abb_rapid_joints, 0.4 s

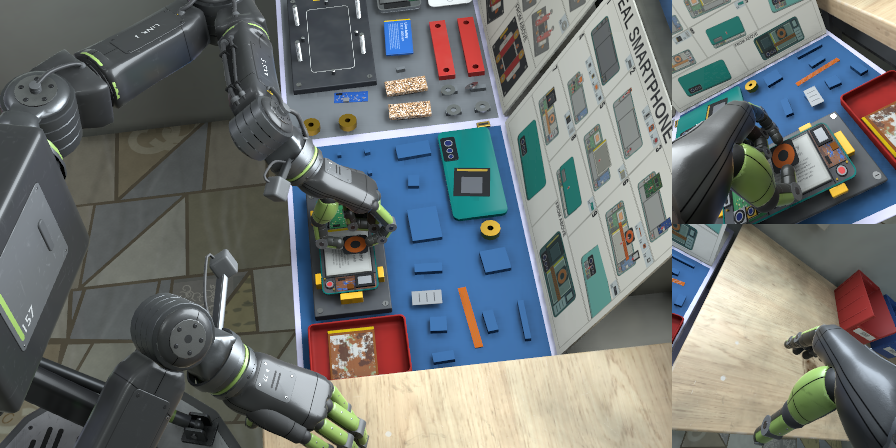R joints 99 44 -68 110 -109 98 -118, 491 -155 175, 0 0 -100, 100 0 0, 96, tips 15 -12 123, 21 106 124, 4 106 125, -13 107 122, -28 104 102. L joints 82 59 -76 127 56 -80 88, 467 190 34, 5 -25 -97, -97 -25 1, 16, tips 17 -25 106, 17 -68 108, 6 -44 68, -10 -41 60, -21 -40 54. Torso joints 266. Base. Camera 740 -680 1264, -20 58 -79, 97 20 -9
T_ROB_R: MoveAbsJ [98.7,43.6,-68.3,110.2,-108.6,97.7,-118.4], vmax, fine, tool0;
T_ROB_R: g_MoveTo 96.0;
T_ROB_R: Set_thumb [14.9,-12.0,123.1];
T_ROB_R: Set_index [21.1,105.6,124.2];
T_ROB_R: Set_middle [3.9,106.3,125.3];
T_ROB_R: Set_ring [-12.5,106.7,121.6];
T_ROB_R: Set_little [-28.2,104.4,102.2];
T_ROB_L: MoveAbsJ [81.7,58.7,-76.3,127.0,55.7,-80.1,87.9], vmax, fine, tool0;
T_ROB_L: g_MoveTo 15.8;
T_ROB_L: Set_thumb [17.3,-25.1,106.2];
T_ROB_L: Set_index [17.0,-68.4,108.0];
T_ROB_L: Set_middle [6.5,-43.6,67.7];
T_ROB_L: Set_ring [-10.2,-41.4,59.7];
T_ROB_L: Set_little [-21.2,-40.2,54.4];
Set_torso [265.8];
Set_base [0.0,0.0,0.0];

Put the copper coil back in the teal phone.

T_ROB_L: MoveAbsJ [81.3,58.2,-76.6,127.3,54.6,-81.1,89.9], vmax, fine, tool0;
T_ROB_L: g_MoveTo 13.6;
T_ROB_L: Set_thumb [17.4,-26.7,105.0];
T_ROB_L: Set_index [17.3,-65.5,107.1];
T_ROB_L: Set_middle [6.5,-43.6,67.8];
T_ROB_L: Set_ring [-10.4,-41.6,59.5];
T_ROB_L: Set_little [-20.6,-40.1,54.7];
Set_base [0.1,0.2,0.0];
